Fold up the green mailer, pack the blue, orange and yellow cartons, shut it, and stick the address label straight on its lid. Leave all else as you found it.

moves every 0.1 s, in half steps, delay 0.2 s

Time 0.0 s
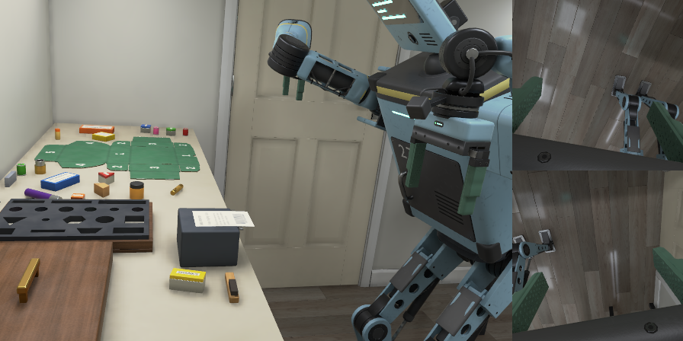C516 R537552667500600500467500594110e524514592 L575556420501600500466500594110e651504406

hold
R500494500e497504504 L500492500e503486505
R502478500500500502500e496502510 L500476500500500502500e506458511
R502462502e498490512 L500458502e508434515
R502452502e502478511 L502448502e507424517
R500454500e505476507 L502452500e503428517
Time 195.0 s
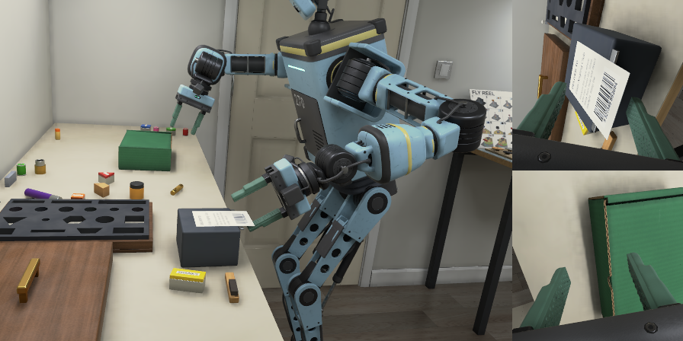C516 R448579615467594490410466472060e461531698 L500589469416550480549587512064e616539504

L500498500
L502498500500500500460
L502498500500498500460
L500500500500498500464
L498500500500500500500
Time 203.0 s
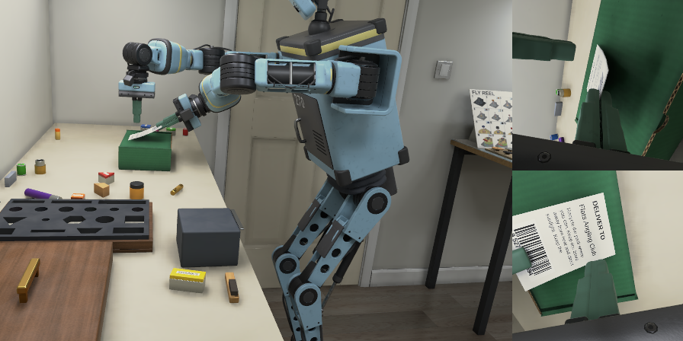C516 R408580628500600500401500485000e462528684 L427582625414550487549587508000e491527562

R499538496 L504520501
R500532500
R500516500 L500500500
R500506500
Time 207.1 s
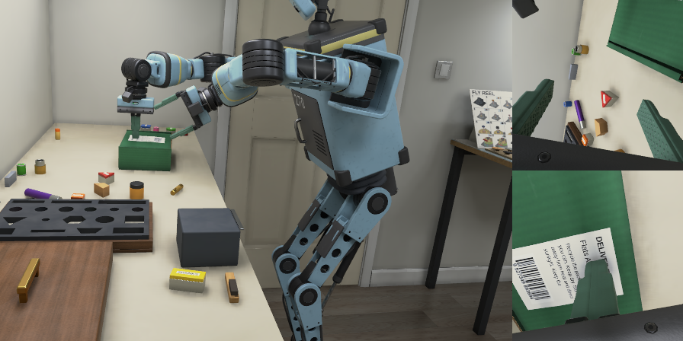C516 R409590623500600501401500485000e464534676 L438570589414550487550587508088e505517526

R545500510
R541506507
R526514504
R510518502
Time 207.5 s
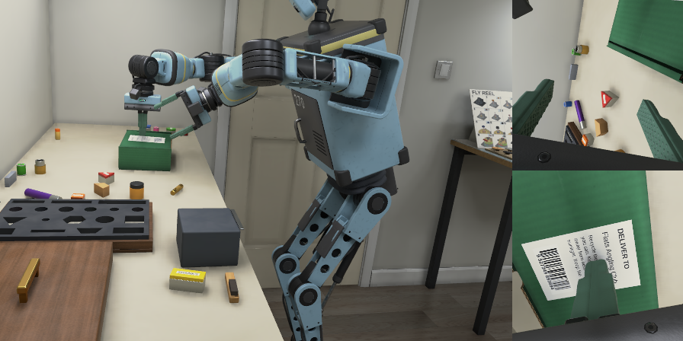C516 R416588624499600500401500485000e463535685 L438570589414550487549587508088e505517526

R500516500
R498508498
hold
hold
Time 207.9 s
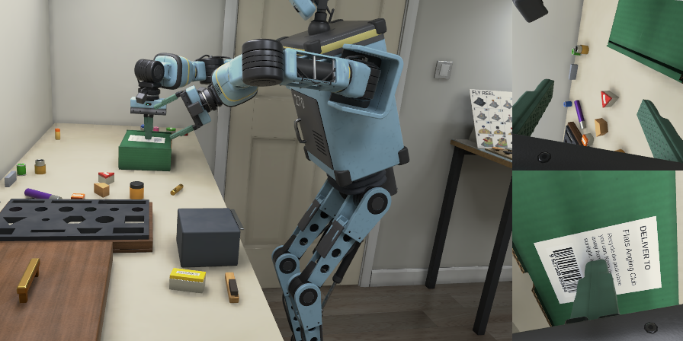C516 R419591625500600500401500485000e462537688 L438570589414550487549587508088e505517526

R500494500
R502484500
R516480503e497486518
R535488506
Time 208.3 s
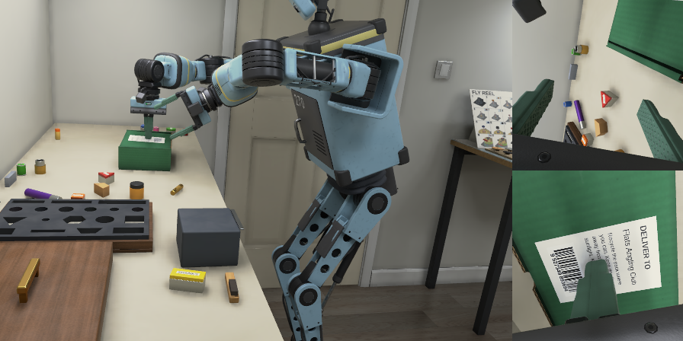C516 R419590625500600501401500485000e462537688 L438570589415550487550586508088e505517526

R543500507
R539508507
R524516504
R508520501
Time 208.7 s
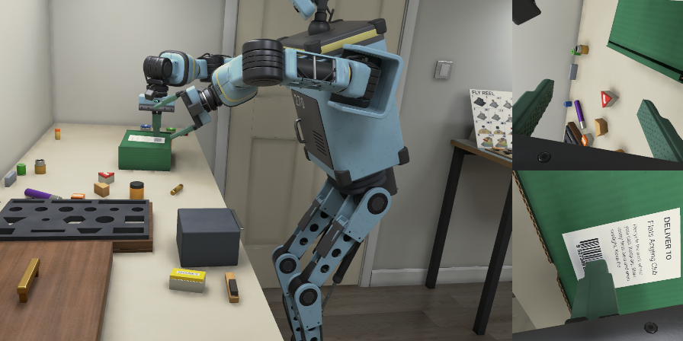C516 R426588626500600500401500484000e462536693 L438570589414550487549587508088e505517526

R500516500
R498508500
hold
hold
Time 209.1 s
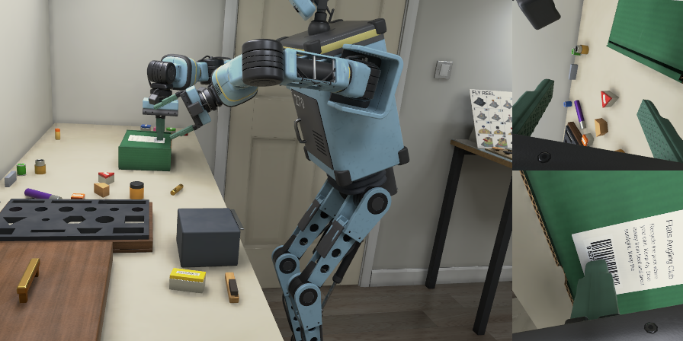C516 R428591626500600500401500485000e462538695 L438570589414550487549587508088e505517526

hold
R500506500
hold
R500508500
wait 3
R498480502 L498500500
R497452508500500500523
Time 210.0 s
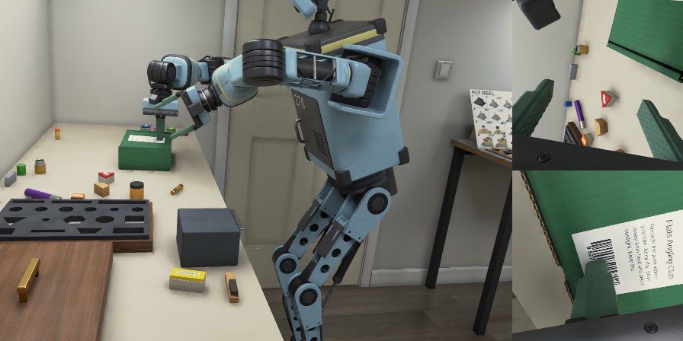C516 R428591626500600500401500485000e462538695 L438570589414550487549587508088e505517526

R495442528
R498454550500500500540
R497462564500500498533
R494466570500500498540
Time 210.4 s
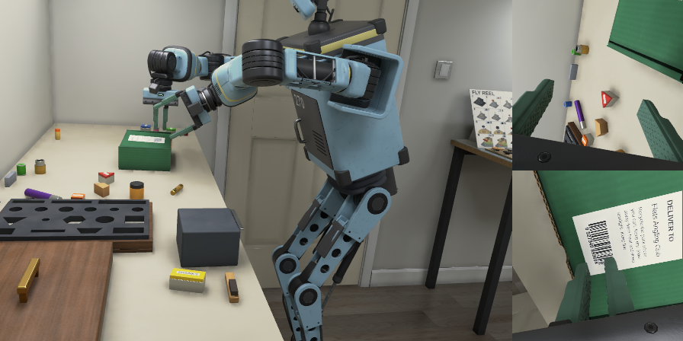C516 R428582630499600500401500485023e462535698 L438570589414550487549587508088e505517526

R494468570500498500528e508482562
R497470568500498500529e510480561
R496474558
R497482544
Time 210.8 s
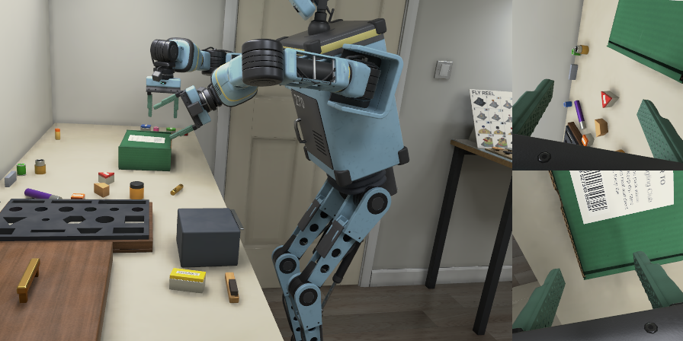C516 R427574646500600500401500484079e463532711 L437570589414550487549587508088e505517526

R498490524
hold
R500500500
hold
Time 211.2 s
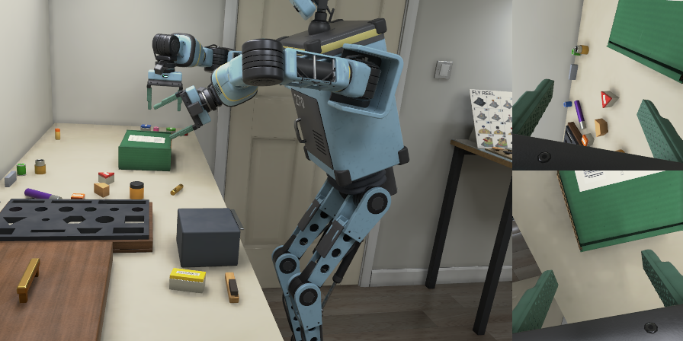C516 R426571654500600500401500484088e464529719 L437570589414550487550587508088e505517526

hold
hold
hold
hold
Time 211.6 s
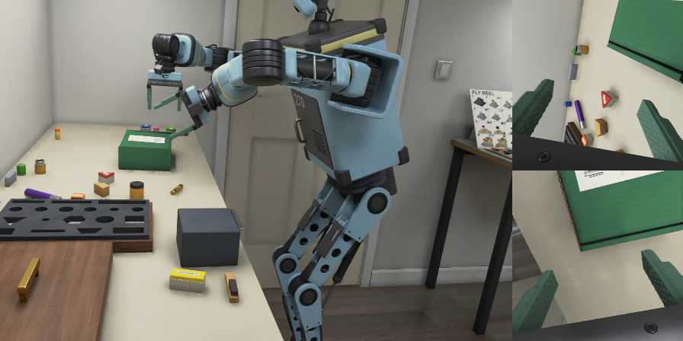C516 R426571653500600500401500484088e464529719 L438570589414550487549587508088e505517526

hold
hold
hold
hold
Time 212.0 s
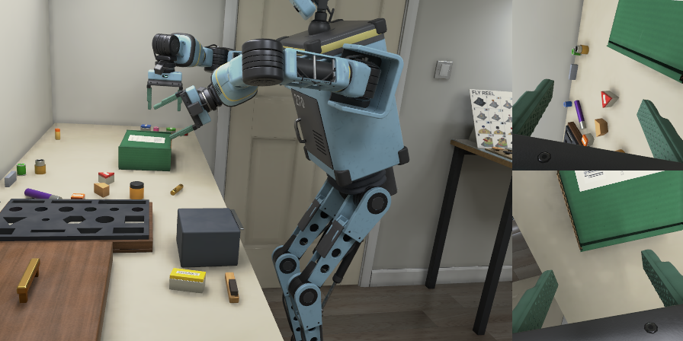C516 R426571653500600500401500484088e464529719 L438570589414550487549587508088e505516526

done
